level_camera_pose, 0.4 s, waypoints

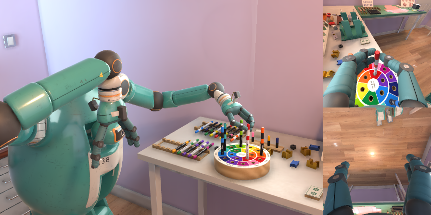R -143 430 893, 0 100 0, 60 1 80, 126, tips 0 -75 146, 12 74 147, -12 74 147. L 310 573 1356, 42 43 -80, -88 -3 -47, 7, tips 0 12 145, 12 -10 147, -12 -12 146. Base. Camera 764, -2 33 94, 100 5 0
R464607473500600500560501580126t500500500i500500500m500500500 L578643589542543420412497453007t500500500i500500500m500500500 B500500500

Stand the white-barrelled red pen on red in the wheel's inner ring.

R464608473499600500560501580126 L578649589533568434412497453000t500494497i500503499m500507498
